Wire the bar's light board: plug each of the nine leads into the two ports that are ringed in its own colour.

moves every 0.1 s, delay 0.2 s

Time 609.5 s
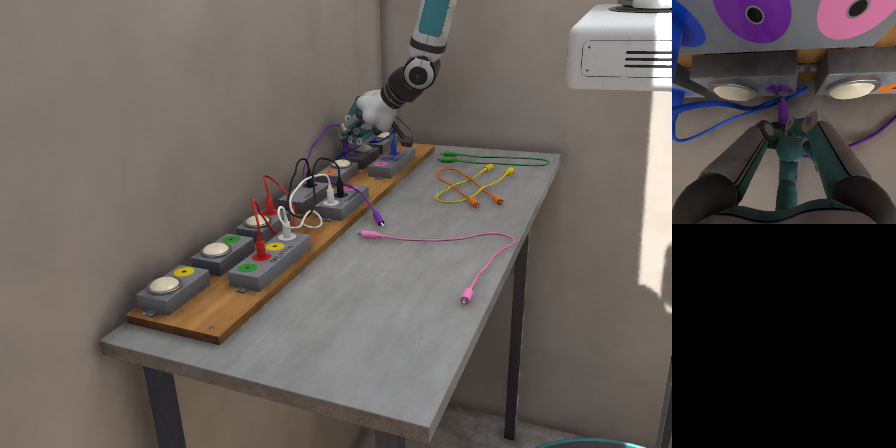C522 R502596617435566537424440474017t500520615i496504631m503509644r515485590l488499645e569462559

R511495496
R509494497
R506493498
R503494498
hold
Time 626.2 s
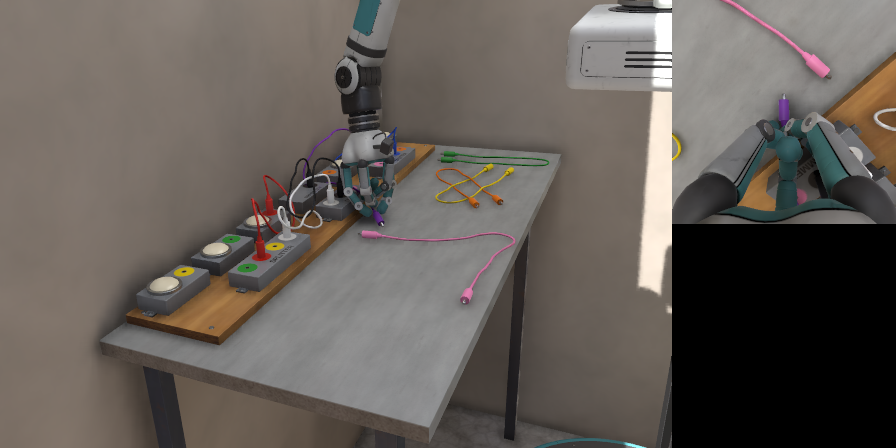C522 R514610538509597476418521553021t500520616i496505630m509511647r515484589l486496647e548458532

Rt500505493i491500492m494492498l510503498
Rt500506491i490500490m490486490l516505490
Rt500506491m490486489l516505489
Rm489487489l516505489
Rm488489489l515507489
Rm486490489l515508489
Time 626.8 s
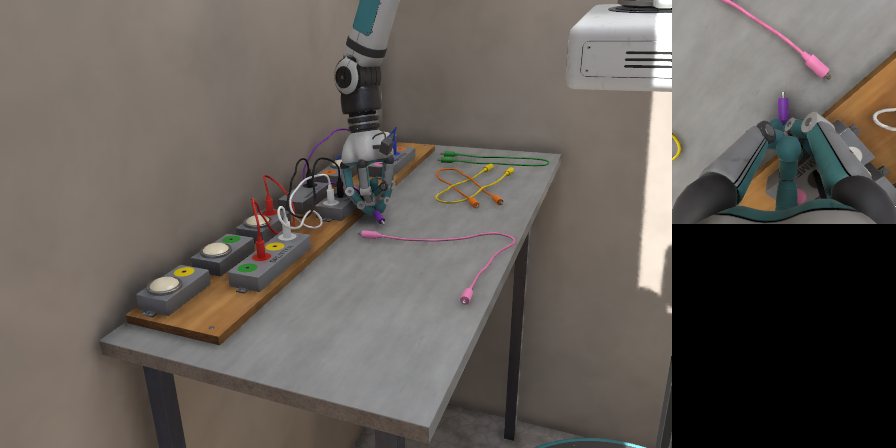C522 R514610538509597476418521553017t500520615i496505631m506505644r515485589l492496644e548458532

hold
Rt500506492l514508489
hold
hold
hold
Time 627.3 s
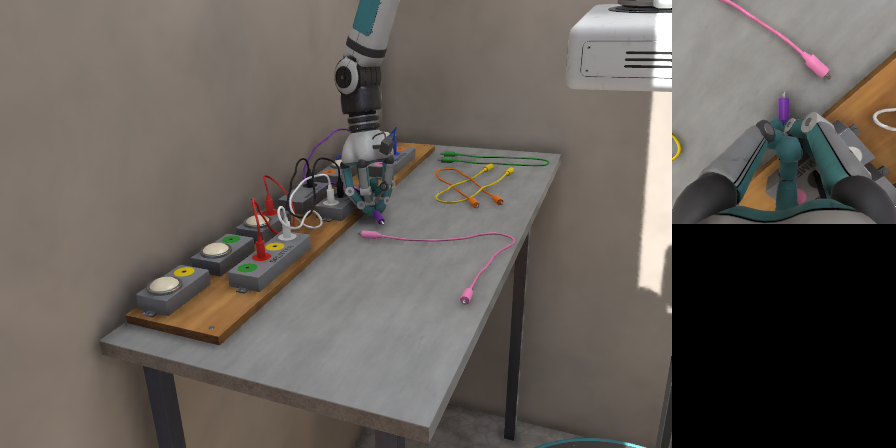C522 R514610538509597476418521553017t500520615i496505631m506505644r515485589l492496644e548458532

R503484506502499502500
R505469514506498505500
R508462526513492510500
R511464536520486515500
R512468542523483517500
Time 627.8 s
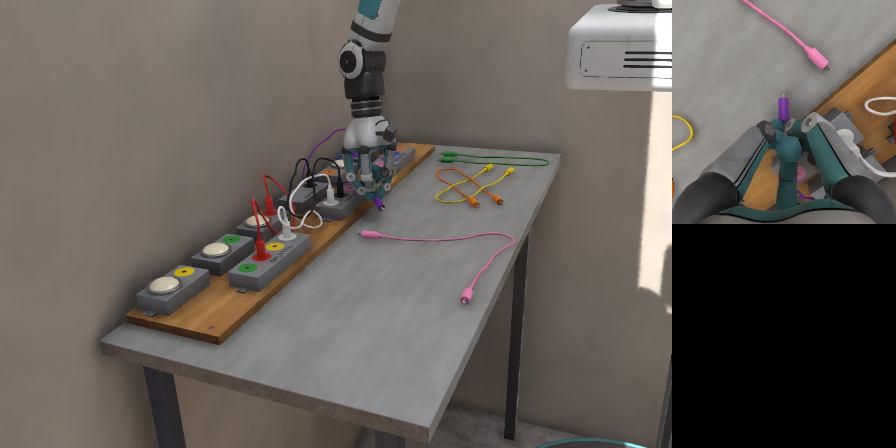C522 R515602542504598482416513552017t500521616i496505631m506505644r515485589l492496644e551452531

R512474544524482517500
R512479546524482518500
R512482548524482519500
R514485553524483521500
R515489557523485522500
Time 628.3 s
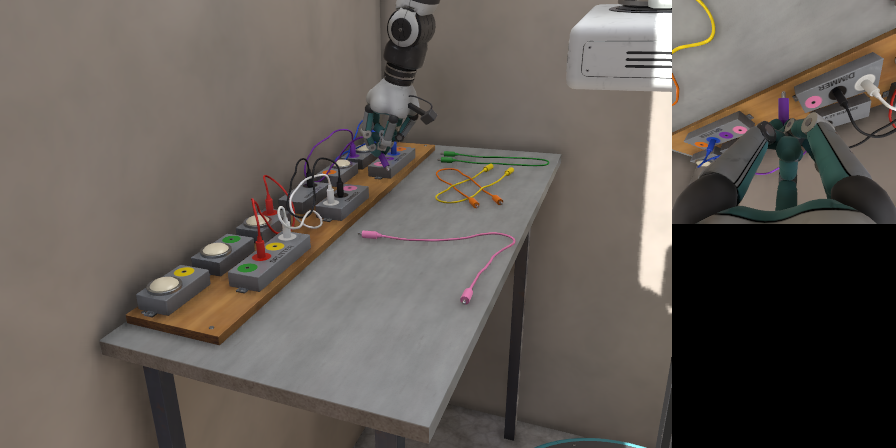C522 R519588566473594520407469520017t500521615i496505631m506505644r515485589l492496644e565435531

R515495559523487523500
R514501559522489523500
R512510553518492520500
R510518544514496516500
R506523529508499509500
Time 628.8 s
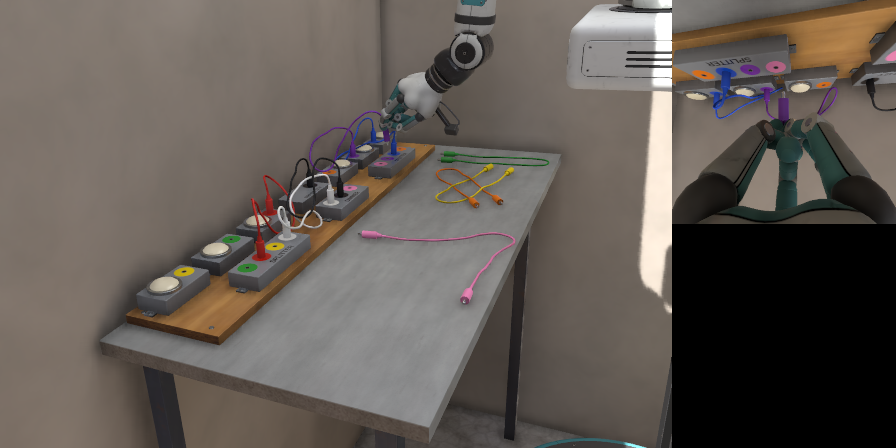C522 R525584596433562541427436479017t500520616i495505630m506505644r515484588l492496644e577443551

R503522515
R501514505
hold
hold
hold
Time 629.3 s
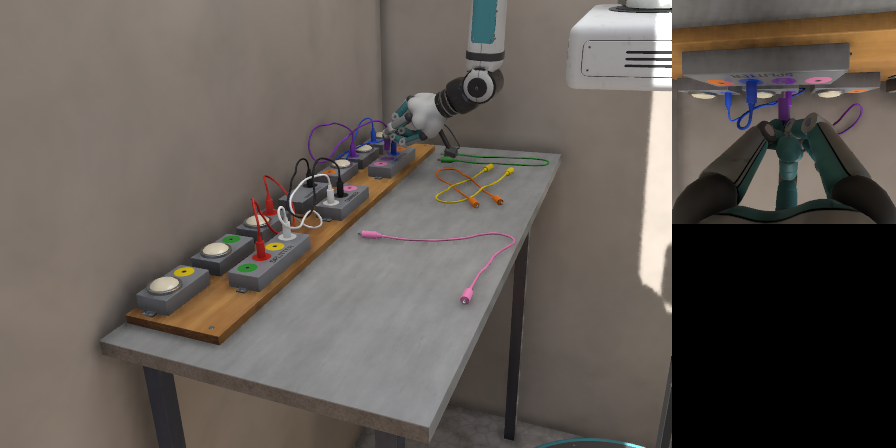C522 R526593607426551544435430470017t500521615i496505631m506505644r515485589l492496644e580461565

hold
hold
R500499499
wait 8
R501500499499500500500
R501501499498500499500
R501501499498501499500
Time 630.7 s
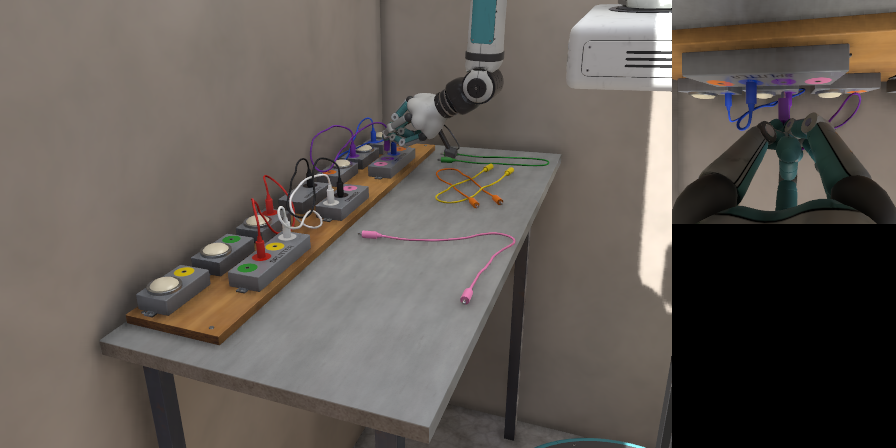C522 R526593607426551545434431471017t500521615i496505631m506505644r515485589l492496644e580461565

R501501499498501498500
R501501499498501498500
R501501499498501498500
R501502499498501499500
R501501499498500499500
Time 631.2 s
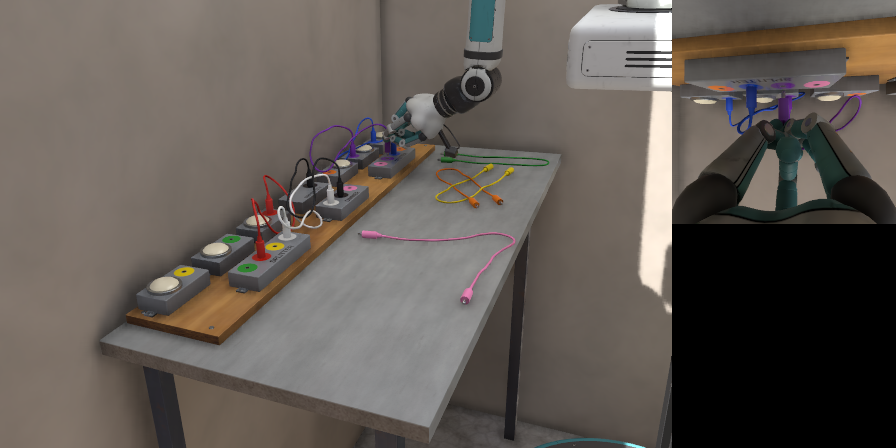C522 R526594607428554543432431474017t500521616i495505630m506505644r515484588l492496644e580460565

R501501499
R501500499499500499500
R501502499
R500503499
R501504499
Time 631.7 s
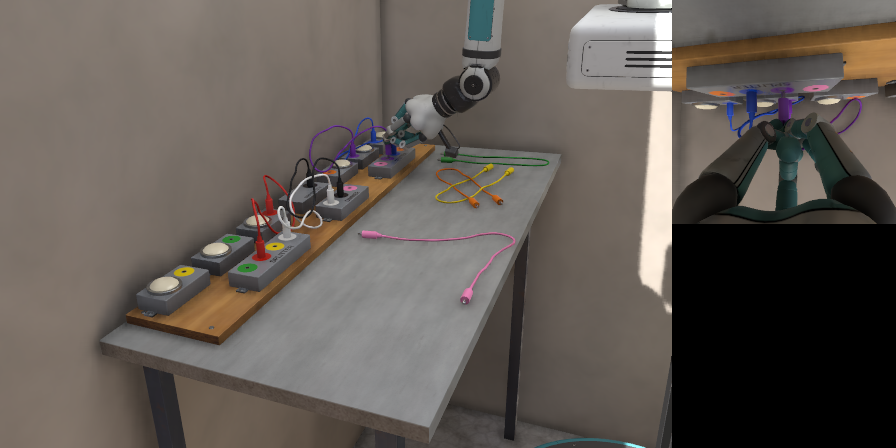C522 R527596607430557542431432476017t500521615i496505631m506505644r515485589l492496644e580459565

R502503499
hold
R501502499
hold
hold
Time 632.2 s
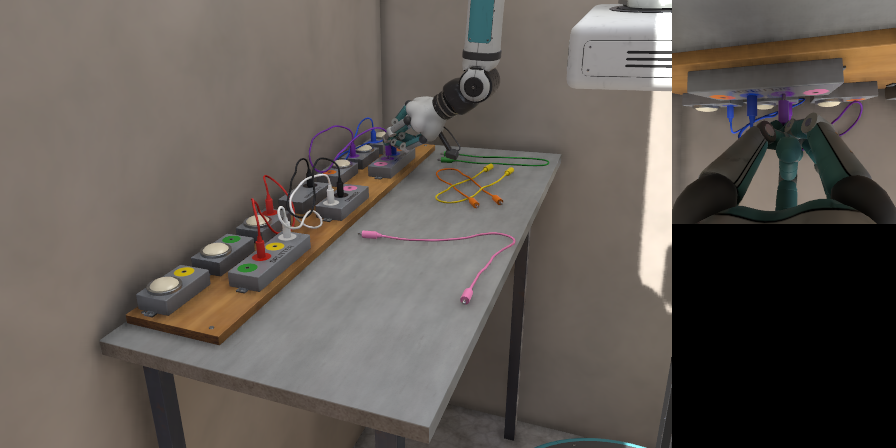C522 R527597607430557542431432476018t500521615i496505631m504507644r515485589l491498645e579461565

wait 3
R500500499
R500498499
R500497499
R500496499
R501495500
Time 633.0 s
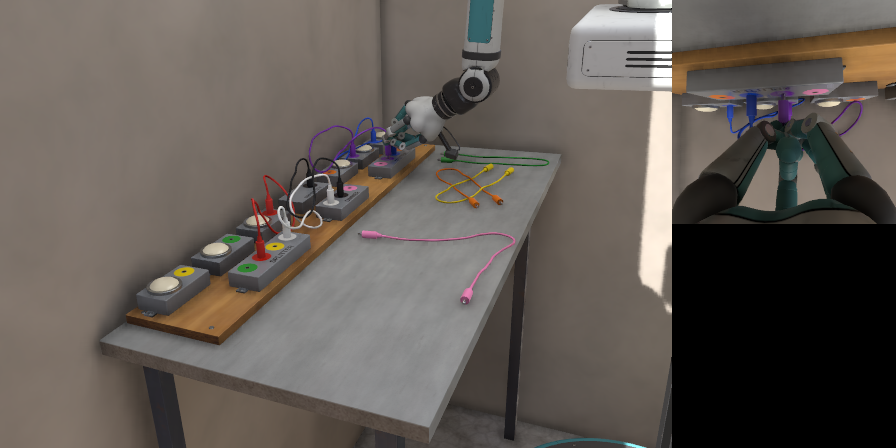C522 R527596607430557542431432477018t500521615i496505631m504507644r515485588l491497644e579460565

R501495500
R503497499
R504499498
hold
R501501499
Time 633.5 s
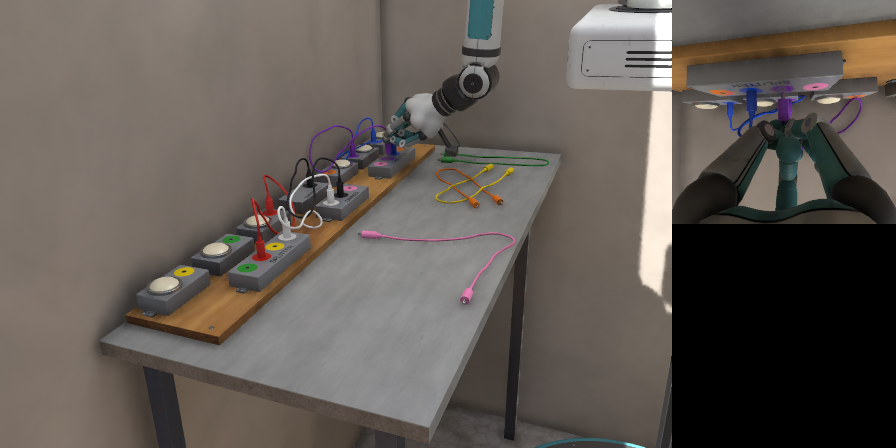C522 R527595607430557542431432477017t500521616i495505631m505506644r515484588l492496644e580459564

R501503499
R501504499
R501503499
R502503499
hold
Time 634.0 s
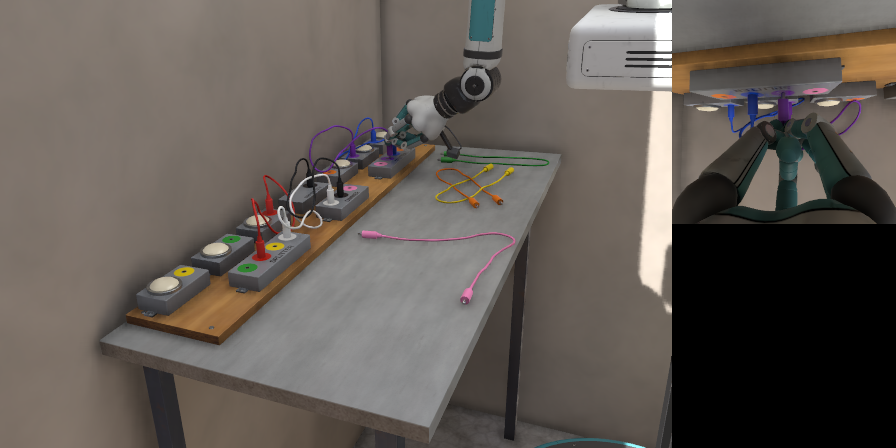C522 R527596607430557542431432477017t500521615i496505631m505506644r515485589l492496644e580460565

hold
hold
hold
hold
hold
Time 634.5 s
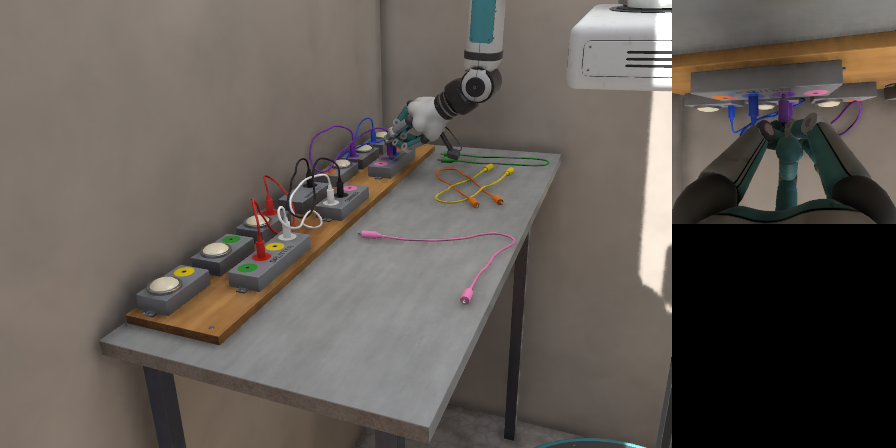C522 R528597607429557542431432476018t500521615i495505630m504507644r515485588l491498644e580461565

R501500499
R500499499
R500497499
R500496499
R500495499
R500495500
R498497501
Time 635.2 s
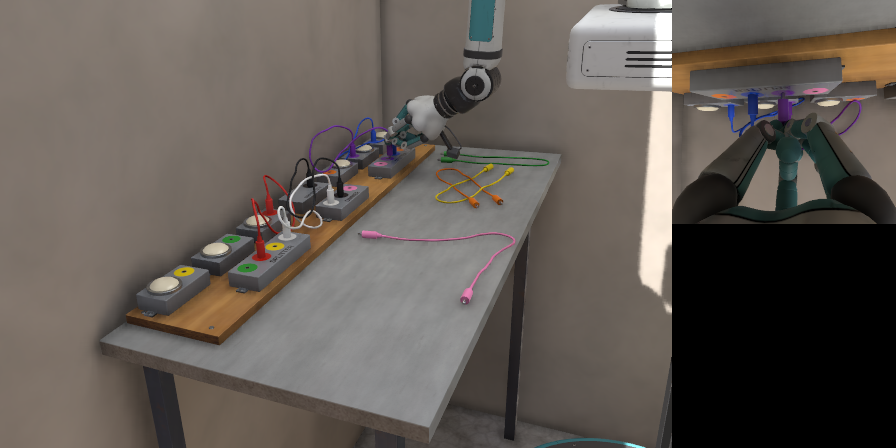C522 R527596607430557542431432477017t500521616i495505630m505506644r515484588l491496644e580460565

R496499503
hold
R500501500
R501503499
R501504499
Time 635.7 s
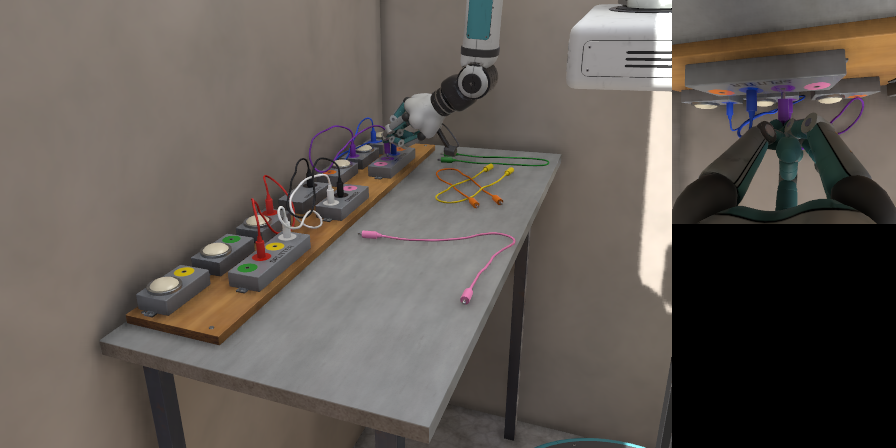C522 R526595608430557542431432477017t500521615i496505631m505506644r515485588l492496644e579459564

R501503499
R501503499
hold
hold
hold
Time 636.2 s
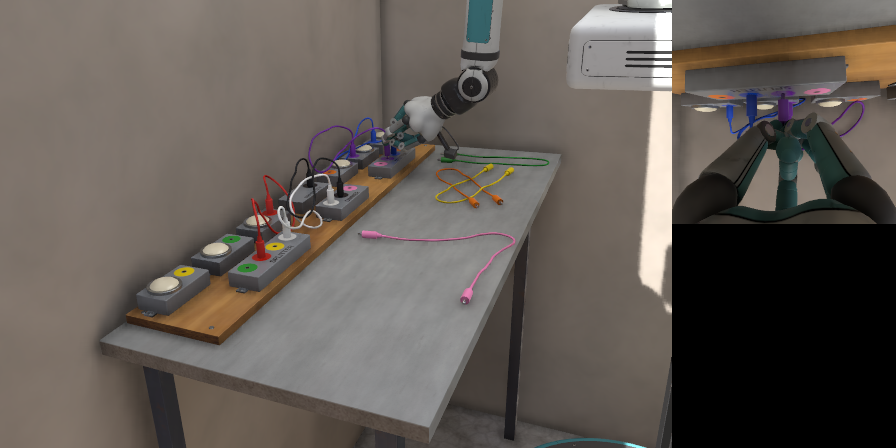C522 R526597607430557542431432476018t500521615i496505631m505506644r515485588l491497644e579461565

hold
hold
hold
R502501498
R503502498
R503504498
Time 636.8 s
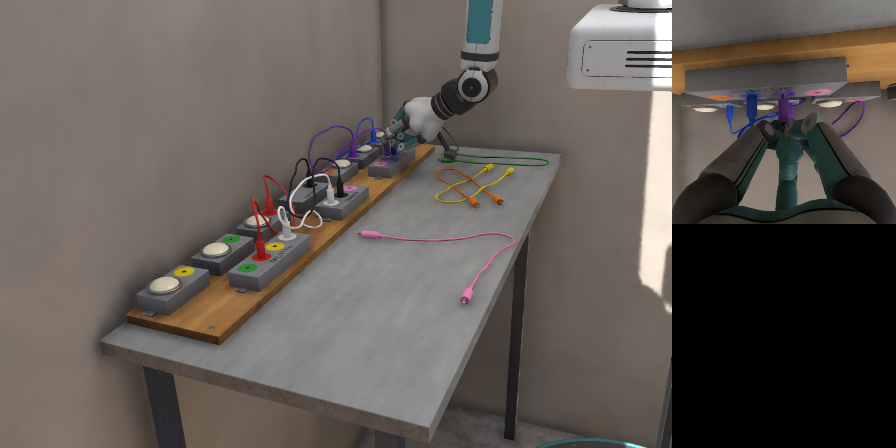C522 R526597608430557542431432476018t500521616i495505630m504507644r515484588l491497644e579461565

R502505499
R501504499
hold
hold
hold
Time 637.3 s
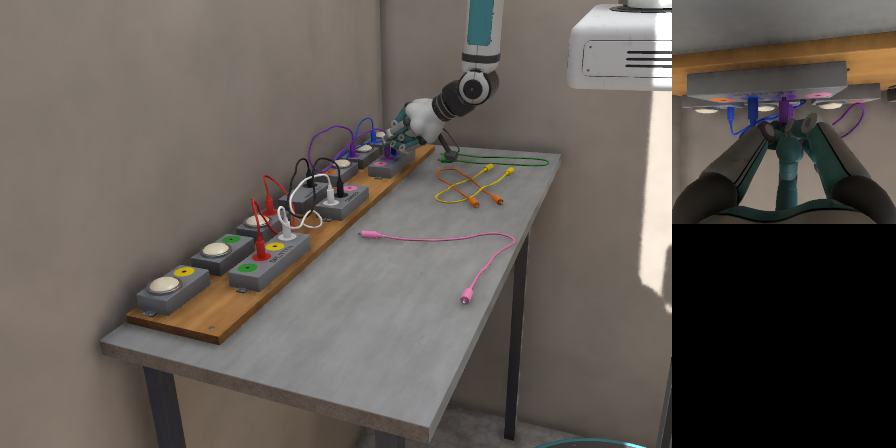C522 R527598608429557542431432476018t500521615i495505631m504508644r515485588l490498645e579462565

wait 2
R500504499498500497500
R499506499496500494500
R500509498496500495500
R502511497498500497500
R503513497
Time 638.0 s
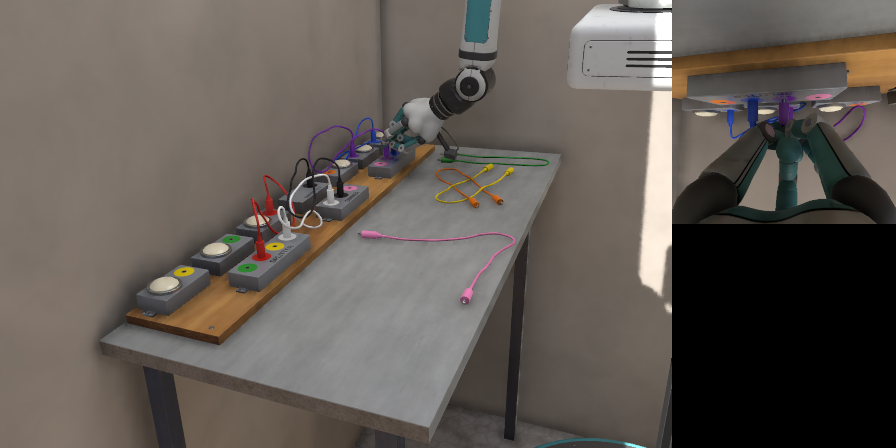C522 R526598608432561541428434478019t500521614i495505630m502509644r515485588l489499645e579461565

R503513496
R503512496t500505492
hold
hold
Rt500505492
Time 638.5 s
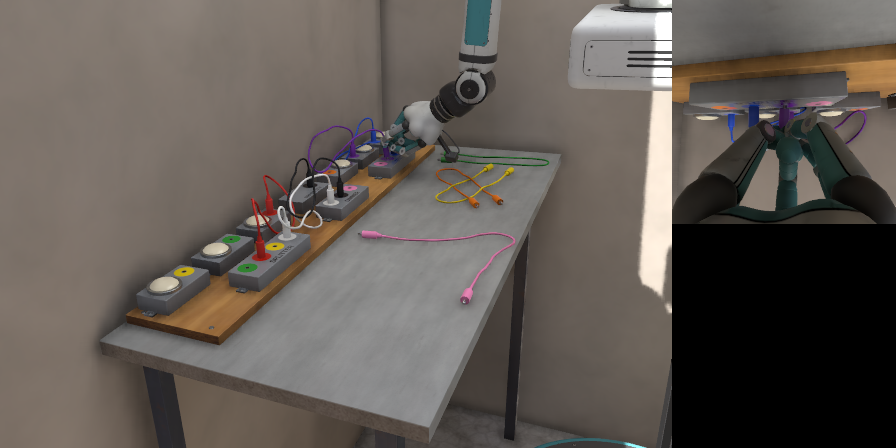C522 R527600608432561541428434478022t500521615i495505630m498515645r515484588l485504645e578462565

R501508497
R499500498
R497492500
R497493500
Rt500505493m491487489l517506489
R501499498m488490490l513509490
hold
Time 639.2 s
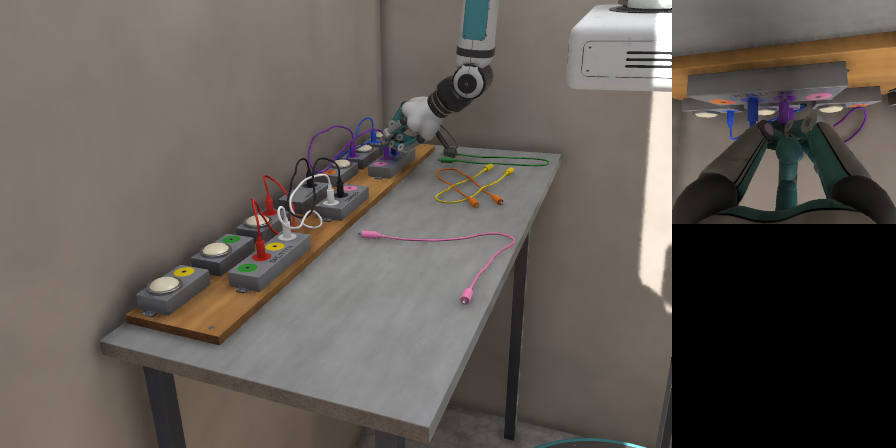C522 R526598608433562540427435479018t500521614i495505630m503508644r515484587l491497644e579460564

Rt500505492
Rl513508491
Rt500505493
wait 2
R501503498
R502506496
R503508496
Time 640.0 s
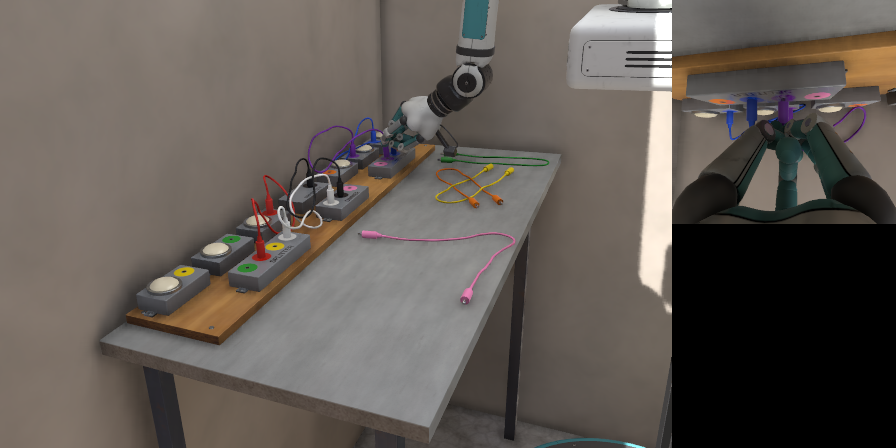C522 R526598608433563540427435479018t500521614i495505630m503508644r515484587l490498645e579459564

R503510496
R503511497t500505493m491486489l517503490
R503512497m493484489l518500490
R503511497t500505493m493484489l518501490
Rt500505493
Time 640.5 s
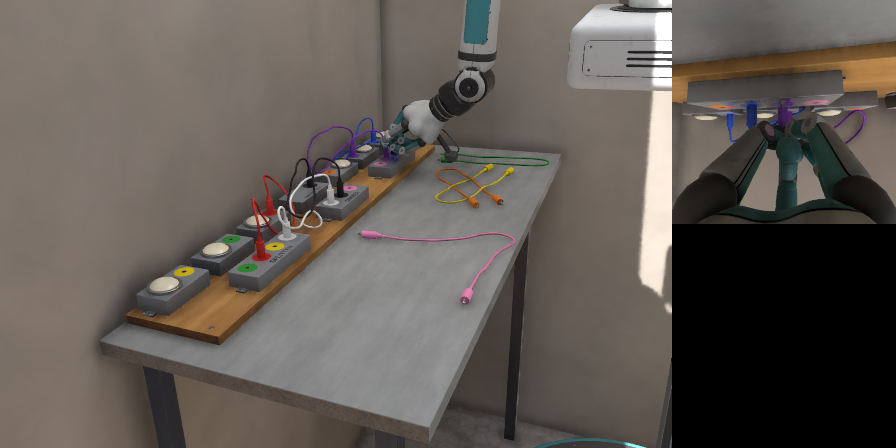C522 R527600607432561541427435478022t500521614i495505630m498514645r515484588l486505645e578462565

Rt500505493
hold
hold
R503511497
R505514496
R505514496
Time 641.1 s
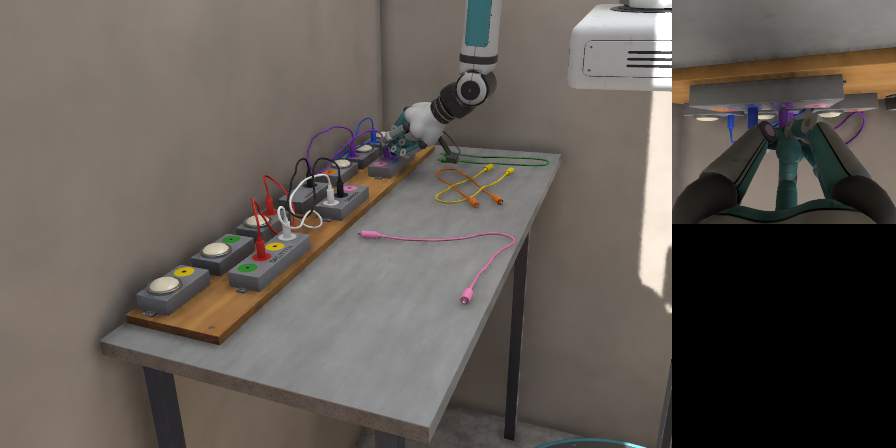C522 R527601607432561541428434478024t500521614i495505631m497517645r515484588l484508645e578463565

hold
hold
hold
R502514496
R503516495
R503516495
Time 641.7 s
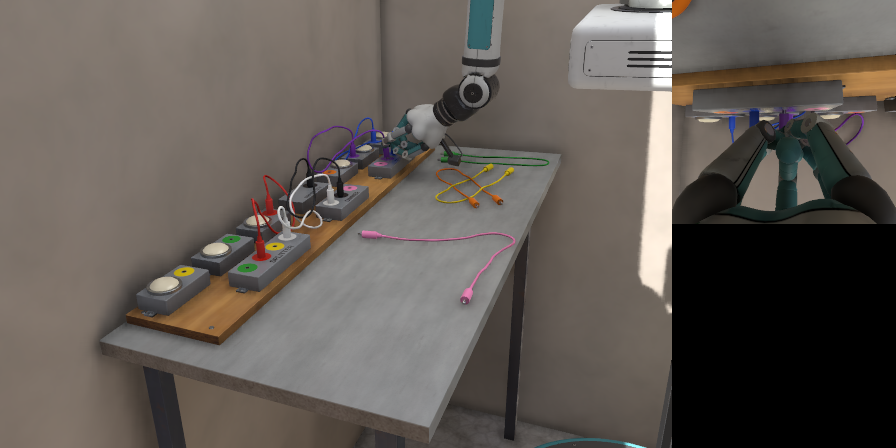C522 R528602606432560541428434478026t500521614i495505630m494520645r515484587l482511645e579464566

R502515496
hold
hold
R494496504
R489483507
